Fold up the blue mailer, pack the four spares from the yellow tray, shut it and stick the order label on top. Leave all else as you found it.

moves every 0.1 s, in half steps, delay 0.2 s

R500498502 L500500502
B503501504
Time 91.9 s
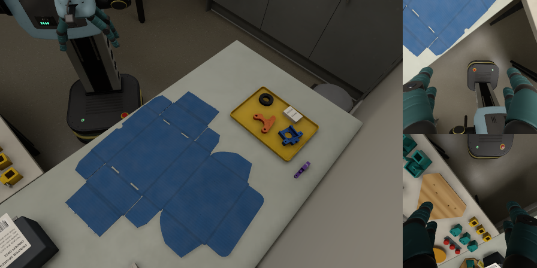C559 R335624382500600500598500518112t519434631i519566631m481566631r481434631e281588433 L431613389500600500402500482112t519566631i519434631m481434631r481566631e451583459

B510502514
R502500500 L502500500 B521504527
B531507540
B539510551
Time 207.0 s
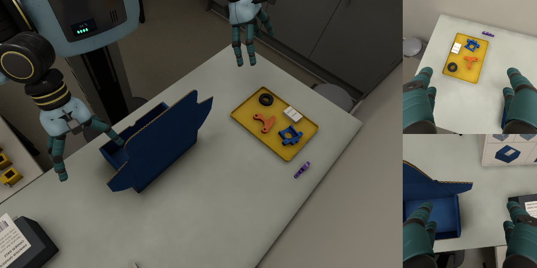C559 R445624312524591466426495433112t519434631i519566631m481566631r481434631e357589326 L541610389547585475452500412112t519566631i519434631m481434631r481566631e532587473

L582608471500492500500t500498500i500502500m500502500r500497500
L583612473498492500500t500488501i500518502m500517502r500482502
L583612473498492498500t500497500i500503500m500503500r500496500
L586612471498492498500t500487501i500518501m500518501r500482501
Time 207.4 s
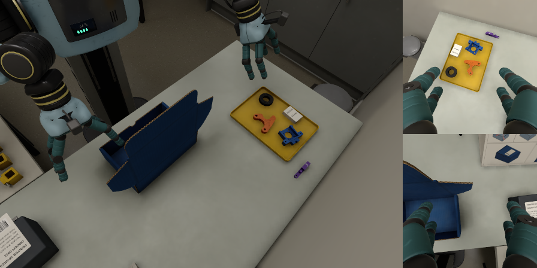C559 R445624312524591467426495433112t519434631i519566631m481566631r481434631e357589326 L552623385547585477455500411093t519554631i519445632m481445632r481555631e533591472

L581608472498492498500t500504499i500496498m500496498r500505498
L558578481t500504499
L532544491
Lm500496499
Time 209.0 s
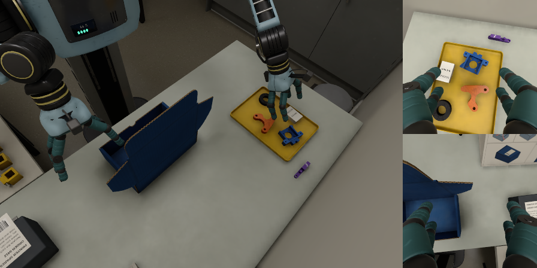C559 R445624312524591466426495433112t519434631i519566631m481566631r481434631e357589326 L576653371541586470441500419091t519553631i519447631m481446631r481553631e535600462

L542540454500544500500
L541538458500542500500
L529526470500530500500
L515514484
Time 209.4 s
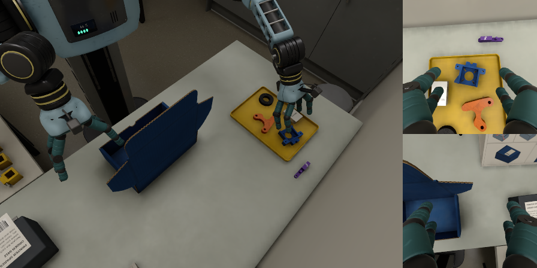C559 R445624312524591466426494433112t519434631i519566631m481566631r481434631e357589326 L583660364532587462423500436091t519553631i519447631m481446631r481553631e534604455

R498500502
hold
hold
hold
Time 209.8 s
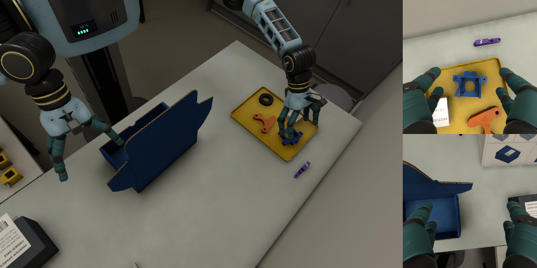C559 R445624312524591466426495433112t519434631i519566631m481566631r481434631e357589326 L587663360527587458415500447091t519553631i519447631m481446631r481553631e533606449

L498528502498510500500t500494500i500506500m500506500r500494500
L497554504500518500500t500488500i500512500m500512500r500488500
L497568504500518500500t500488500i500512500m500512500r500488500
L497562504t500488500i500512500m500512500r500488500
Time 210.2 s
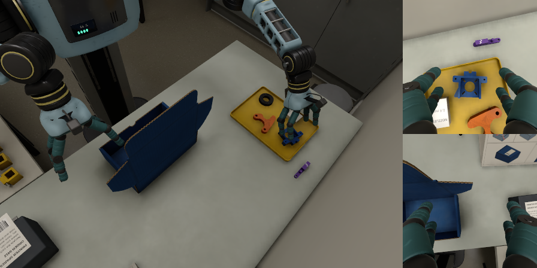C559 R445624312524591466426495433112t519434631i519566631m481566631r481434631e357589326 L587664360526587457415500448089t519553631i519447631m481447631r481553631e533607449

L498544502t500488500i500512500m500512500r500488500
L498528502t500488500i500512500m500512500r500488500
L498514502t500499500i500502500m500502500r500498500
Lt500495499i500508499m500508499r500492499
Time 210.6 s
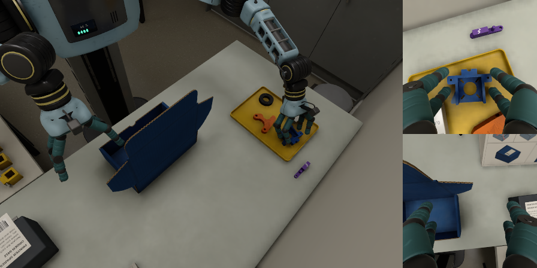C559 R445624312524591466426495433112t519434631i519566631m481566631r481434631e357589326 L587674360523587456411500454060t519537631i519461631m481461631r481539631e532612447

Lt500499500i500502500m500502500r500498500
Lt500493499i500509499m500509499r500491499
Lt500491498i500513497m500515497r500485497
Lt500490498i500515496m500518496r500482496
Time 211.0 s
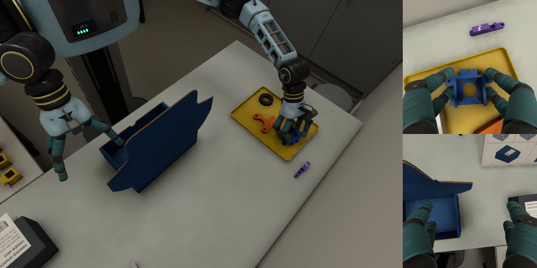C559 R445624312524591466426495433112t519434631i519566631m481566631r481434631e357589326 L587676360523587455411500455048t519532631i519468631m481466631r481533631e532613447

Li500511498r500483497
L498498502t500506502i500492502m500504500r500496500
L498488502i500489503m500505500r500495500
L498472502
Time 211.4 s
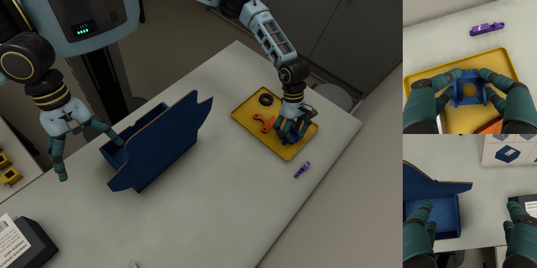C559 R445624312524591466426495433112t519434631i519566631m481566631r481434631e357589326 L586676360523587456411500455023t519521629i519482628m481468631r481532631e532613447

L500440502m500507500r500493500
L498416502m500508500r500492500
L498424502m500509500r500491500
Lm500509499
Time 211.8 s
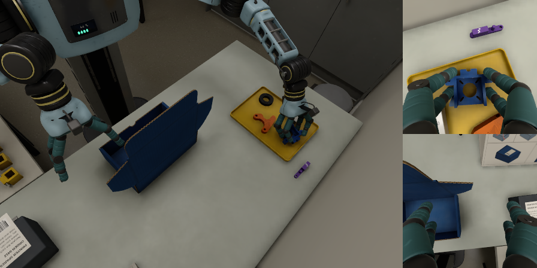C559 R445624312524591467426495433112t519434631i519566631m481566631r481434631e357589326 L587673360523587456411500455040t519529631i519472631m481467631r481533631e532611448

Lm500510499r500490499
Lm500511498r500489498
hold
Lm500512498r500488498
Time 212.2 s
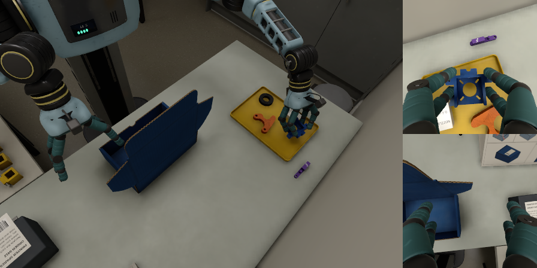C559 R445624312524591466426495433112t519434631i519566631m481566631r481434631e357589326 L587663360523587456411500455041t519529631i519472631m481467632r481533632e533607449

Lm500513497
Lr500487497
L476494510500498500500t500497499i500504499m500508498r500492498
L435490528500494500500t500494498i500509498m500511497r500488497
L396484544500490500500t500490498i500515497m500517496r500483496
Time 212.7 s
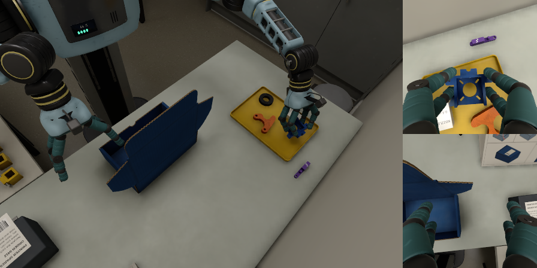C559 R445624312524591466426495433112t519434631i519566631m481566631r481434631e357589326 L586663360523587456411500455041t519529631i519472631m481468632r481532632e533607449

L370482554500488500500t500491498i500515496m500520495r500480495
L361482559500488502500e504478590
L359484558500488502500t500506502i500490503m500507500r500494500
L359482558500488502500i500487504m500508500r500493500
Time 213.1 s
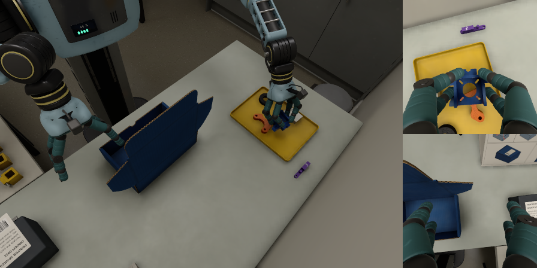C559 R445624312524591467426495433112t519434631i519566631m481566631r481434631e357589326 L571661366526586457413501450017t519519629i519486628m481468631r481532631e535605461

L357482558500488502500m500509499r500492499
L357480556500488502500m500511499r500490499
L356482552500488502500m500512498r500489498
L356482540502488502500m500513498r500487498
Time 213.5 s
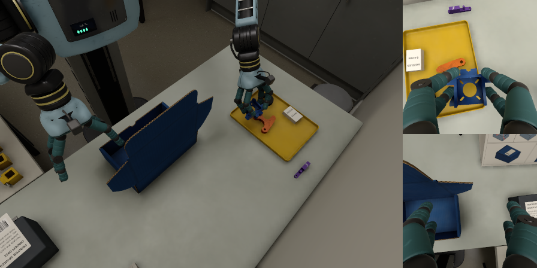C559 R445624312524591467426495433112t519434631i519566631m481566631r481434631e357589326 L549658375529586458417500444034t519525631i519476631m481467632r481533632e534602473

L353484519502488502500m500514498r500486498e505488468
L352486501502488500500m500515498r500485498
L350488488502488500500m500516497r500484497
L352490474500488500500m500517497r500483497
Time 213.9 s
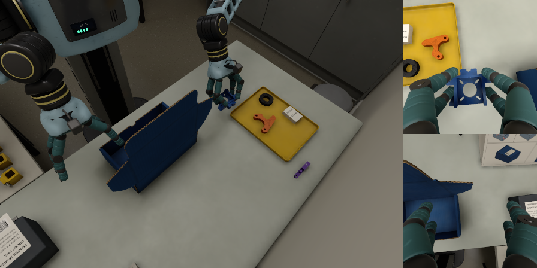C559 R445624312524591466426495433112t519434631i519566631m481566631r481434631e357589326 L529656381530586460420500439035t519526631i519474631m481468632r481532632e534602476

L356490461m500518496r500482496
L363494444m500519496r500481496
L374496427m500520496r500480496e459492341
L382500412500502502500m500521495r500479495
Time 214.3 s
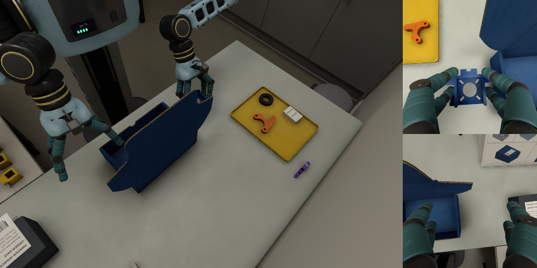C559 R445624312523591466426494433112t519434631i519566631m481566631r481434631e357589326 L506654377533586462425500434035t519526631i519474631m481468632r481532632e534600458

L388502405500506502500m500522495r500478495
L395516408502502502500m500523494r500477494
L405544422503494505500m500524494r500476494
L428572446505486507500m500525493r500475493
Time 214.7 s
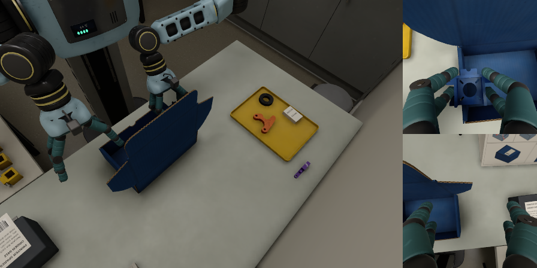C559 R445624312524591466426495433112t519434631i519566631m481566631r481434631e357589326 L484654362533587462424500435035t519526631i519474631m481468632r481532632e527599433

L453592474507482509500m500526493r500474493
L477596494505484507500m500527492r500473492
L491588503503488505500m500528492r500472492
L497566506m500529491r500471491
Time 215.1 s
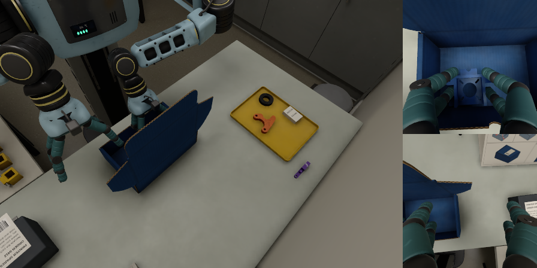C559 R445624311524591467426495433112t519434631i519566631m481566631r481434631e357589326 L474663353533589467428501430035t519526631i519474631m481468632r481532632e516605417

L499538504500498502500
Lm500530490r500470490
L502506502m500531490r500469490
Lm500532489r500468489
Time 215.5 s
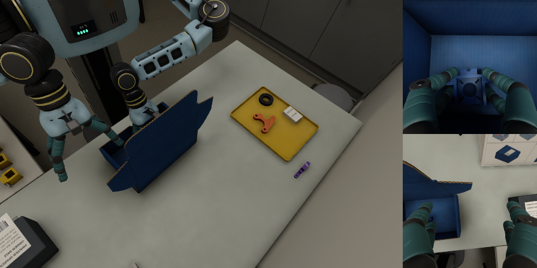C559 R445624312524591467426495433112t519434631i519566631m481566631r481434631e357589326 L472675353533590470432500427035t519526631i519474631m481468632r481532632e514611415

Lm500533489r500467489
Lm500534488r500466488
Lm500534487
Lm500535487r500465487
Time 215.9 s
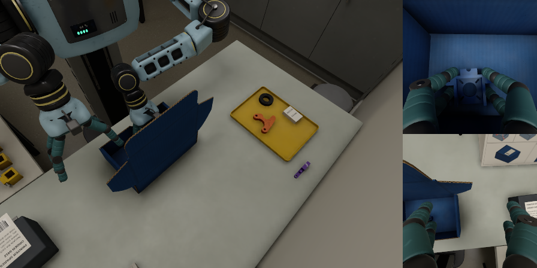C559 R445624312524591467426495433112t519434631i519566631m481566631r481434631e357589326 L472676353532590470432500427035t519526631i519474631m481468632r481531632e514611415

L501500504m500536486r500464486
Lm500537486r500463486
Lm500537485r500462485
Lm500538485
Lm500539484r500461484
Lr500460484
Lm500540483r500460483
Lt500507500i500492500m500534486r500465486
Lt500515500i500485500m500527490r500473490
Lm500525491r500474491
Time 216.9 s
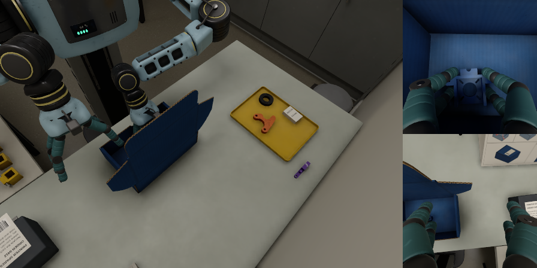C559 R445624312524591467426495433112t519434631i519566631m481566631r481434631e357589326 L473676354532590470432500427036t519526631i519474631m481469632r481531632e514611416

Lm500524492r500476492
L502498502m500522493r500477493
Lm500521494r500479494
Lm500519494r500481494
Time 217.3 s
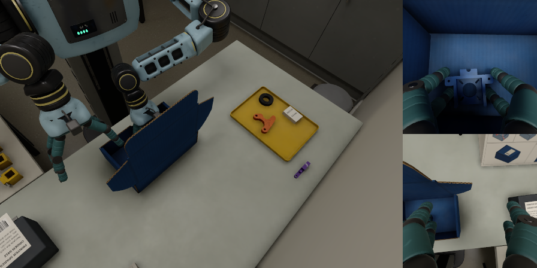C559 R445624312524591467426495433112t519434631i519566631m481566631r481434631e357589326 L473676354532590470432500427064t519540631i519461631m481468631r481532631e514611416

Lm500518495r500482495
Lm500517496r500484496
Lm500515497r500485496
Lm500514497r500487497
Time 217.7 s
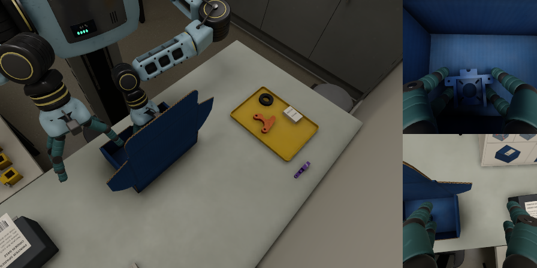C559 R445624312524591467426495433112t519434631i519566631m481566631r481434631e357589326 L473676353532590470432500427065t519541631i519460631m481468630r481532630e514611416

Lm500512498r500489498
Lm500510498r500490498
Lm500509499r500492499
Lm500507499r500493499
Lm500506500r500495500
Lm500504500r500496500
Lm500503500r500497500
Lm500501500r500499500
Lm500500501r500500501
Lm500498500r500501500
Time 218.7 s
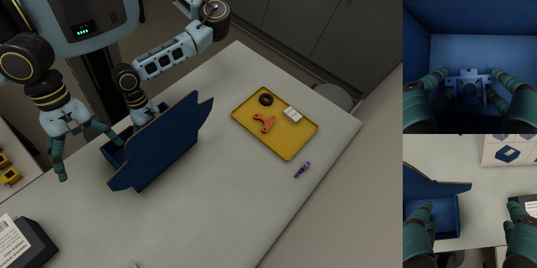C559 R445624312524591467426495433112t519434631i519566631m481566631r481434631e357589326 L473676353532590470432500427065t519541631i519460631m481467631r481533631e514611416

Lm500497500r500502500
Lm500496500r500503500
Lm500495500r500505500
Lm500495500r500505500
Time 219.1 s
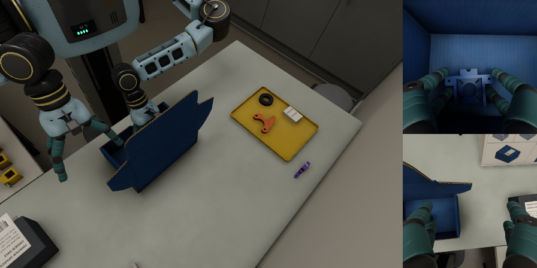C559 R445624312524591467426495433112t519434631i519566631m481566631r481434631e357589326 L473676353532590470432500427065t519541631i519460631m481465631r481535631e514611416

Lr500504500
hold
hold
hold
hold
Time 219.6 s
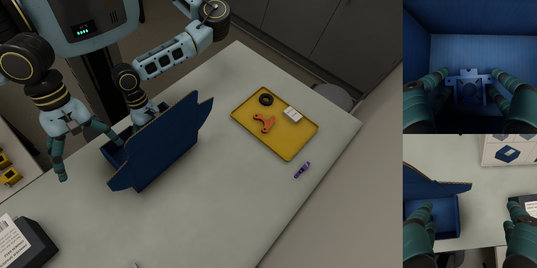C559 R445624312524591467426495433112t519434631i519566631m481566631r481434631e357589326 L473676353532590470432500427065t519541631i519460631m481460631r481540631e514611416

L500498502
L500492502
L500480502
L502450500
L504418499
L509392495
L511388494
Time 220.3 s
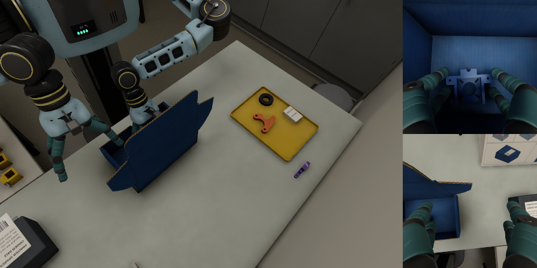C559 R445624312524591467426495433112t519434631i519566631m481566631r481434631e357589326 L473673353532590470432500427065t519541631i519460631m481460631r481540631e514610416

L509416493
L507452497
hold
hold
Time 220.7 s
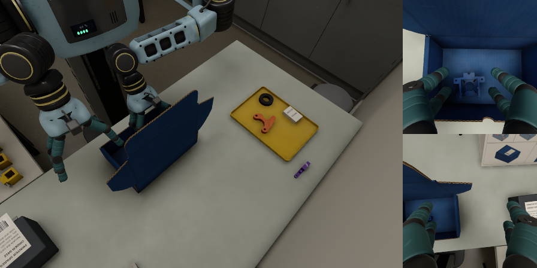C559 R445624312524591467426495433112t519434631i519566631m481566631r481434631e357589326 L474657352532590470432500427065t519541631i519460631m481460631r481540631e516602417

hold
hold
L533498534500502500500t500495500i500505500m500505500r500495500
L565498565502506502500
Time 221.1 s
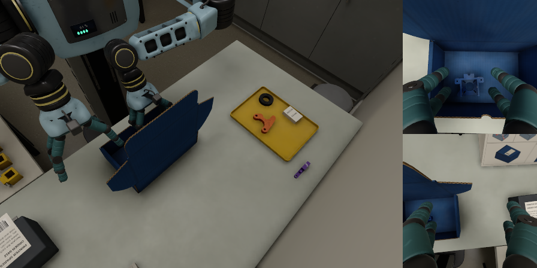C559 R445624312524591467426495433112t519434631i519566631m481566631r481434631e357589326 L475655352532590470432500427065t519541631i519460631m481460631r481540631e516601417

L591496591502508502500t500495500m500505500r500495500
L601496601504510503500t500495500i500505500m500505500r500495500
L605496602504510503500i500505500m500505500r500495500
L608498594504508503500i500503500m500503500r500497500
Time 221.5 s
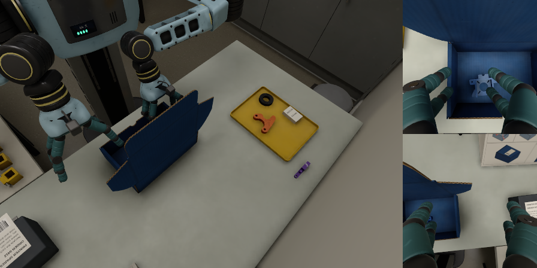C559 R445624311524591467426495433112t519434631i519566631m481566631r481434631e357589326 L482654359531590470430500428056t519536631i519464631m481464631r481536631e523601426

L617500579t500496499i500507499m500507499r500493499
L628504563t500499500i500501500m500501500r500499500e525500636
L636508548502498500500m500499500r500501500
L638510536502496500500t500502500i500498500
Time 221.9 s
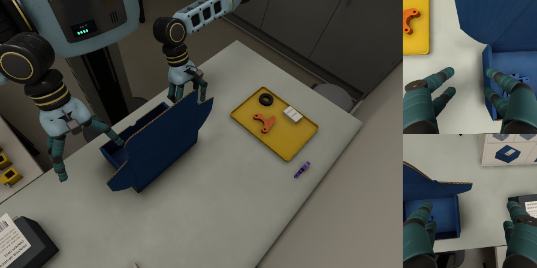C559 R445624312524591467426495433112t519434631i519566631m481566631r481434631e357589326 L500654374528591469427499432048t519532631i519468631m481468631r481532631e533602449

L640512526t500501500
L641514516500494498500
L641518502500494498500
L639520490500494498500
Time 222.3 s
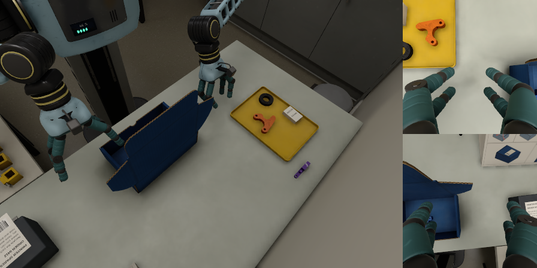C559 R445624312524591466426495433112t519434631i519566631m481566631r481434631e357589326 L524656380527592470428499431048t519532631i519468631m481468631r481532631e535602467

L639524480500494498500
L638524473498494498500
L637526469498494498500
L628524470
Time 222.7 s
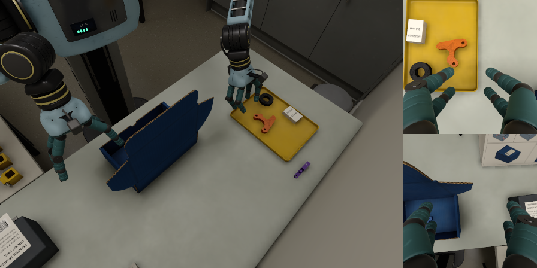C559 R445624312524591466426495433112t519434631i519566631m481566631r481434631e357589326 L547660379528592472430500429048t519532631i519468631m481467631r481532631e534603471

L593516478498496498500
L553508488
R498498502
hold
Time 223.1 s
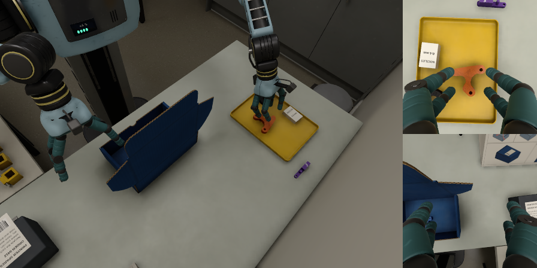C559 R445624312524591466426494433112t519434631i519566631m481566631r481434631e357589326 L565663375529592472431500427048t519532631i519468631m481467631r481532631e535605465

hold
L498498500
hold
hold
L496496499e501490494
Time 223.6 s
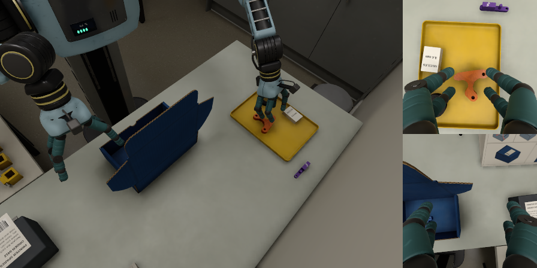C559 R445624312524591466426495433112t519434631i519566631m481566631r481434631e357588326 L568664374530591472432500427048t519532631i519468631m481467631r481532631e535606464

Le501490494
L496496499
L496498499
hold
hold
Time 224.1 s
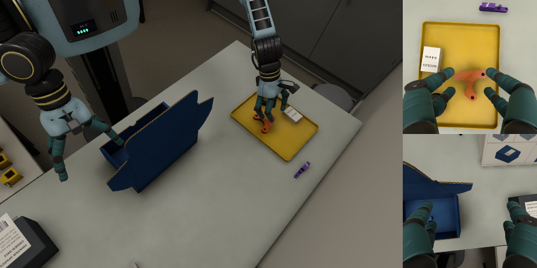C559 R445624312524591467426495433112t519434631i519566631m481566631r481434631e357589326 L567663374530591472432500427048t519532631i519468631m481467631r481532631e535604464

hold
L498528502t500495500i500505500m500505500r500495500
L497554504
L499568504i500505500m500505500r500495500
L499562504t500495500i500505500m500505500r500495500
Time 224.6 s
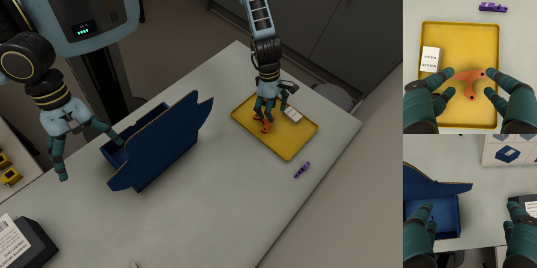C559 R445624312524591466426495433112t519434631i519566631m481566631r481434631e357589326 L567664374530591472432500427047t519532631i519468631m481468631r481532631e535605464

L499544504t500495500i500505500m500505500r500495500
L497528504i500505500m500505500r500495500
L498514502t500495500i500505500m500505500r500495500
Lt500496500i500505500m500505500r500495500
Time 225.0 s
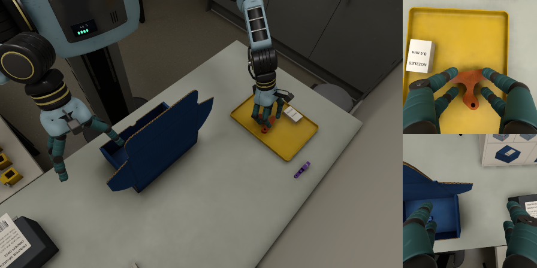C559 R445624312524591466426495433112t519434631i519566631m481566631r481434631e357589326 L567674374530591472432500427035t519525631i519474631m481474631r481526631e535608463

Lt500496500i500505500m500505500r500495500
Lt500496500i500505500m500505500r500495500
Lt500496500i500505500m500505500r500495500
Lt500496500i500505500m500505500r500495500
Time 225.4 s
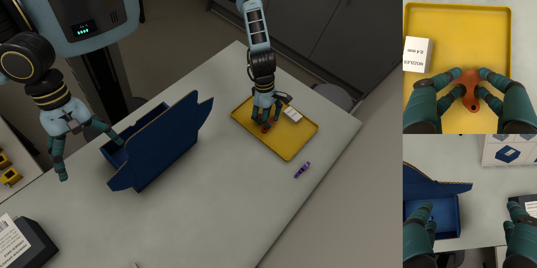C559 R445624312524591466426495433112t519434631i519566631m481566631r481434631e357589326 L567676374530591472432500427024t519520631i519480631m481479631r481520631e535609463

Lt500496500i500505500m500505500r500495500
L498498502t500496500i500505500m500505500r500495500
L498488502t500496500i500505500m500505500r500495500
L498472502t500496500i500505500m500505500r500495500
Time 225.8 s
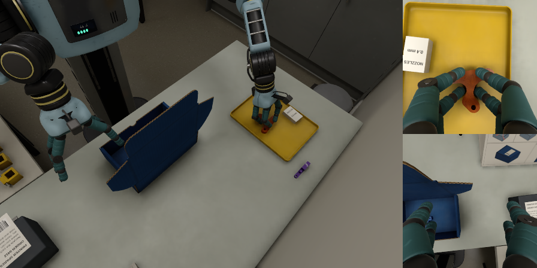C559 R445624312524591466426495433112t519434631i519566631m481566631r481434631e357589326 L567676374530591472432500427014t519515631i519486631m481484631r481515631e535609463

L500440500t500496500i500505500m500501500r500500499
L500416502t500496500i500505500m500500499r500500499
L498426502t500496500i500505500m500500499
L498454502t500496500
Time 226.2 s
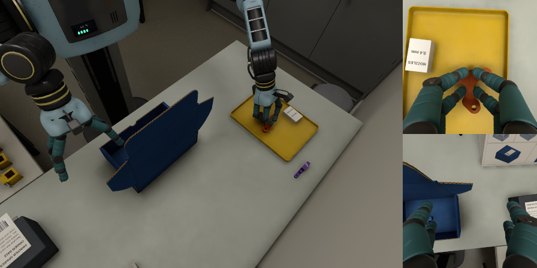C559 R445624312524591466426495433112t519434631i519566631m481566631r481434631e357589326 L567672374530591472432500427003t519511631i519491631m481487632r481513632e535607463

Lt500499500i500501500m500502500r500499500
Lt500496498i500507497m500508498r500493498
Lt500497498i500506497m500506498r500494498
hold
